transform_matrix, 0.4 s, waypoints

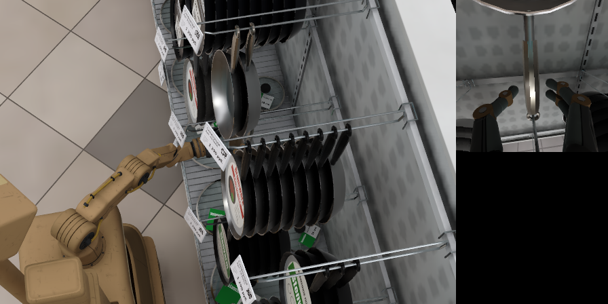R 333 -500 626, 10 -99 0, 99 10 0, 40, tips 0 -28 122, 10 27 123, -10 27 123. Camera -519 -236 2524, 39 -10 -92, -19 -98 3
matrix: -0.003 0.995 0.101 0.333 0.003 0.101 -0.995 -0.500 -1.000 -0.003 -0.003 0.626; gripper: 0.040; thumb: 0.000 -0.028 0.122; index: 0.010 0.027 0.123; middle: -0.010 0.027 0.123

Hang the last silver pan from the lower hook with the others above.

matrix: -0.002 0.995 0.103 0.333 0.005 0.103 -0.995 -0.506 -1.000 -0.002 -0.005 0.626; gripper: 0.041; thumb: 0.000 -0.027 0.122; index: 0.010 0.026 0.123
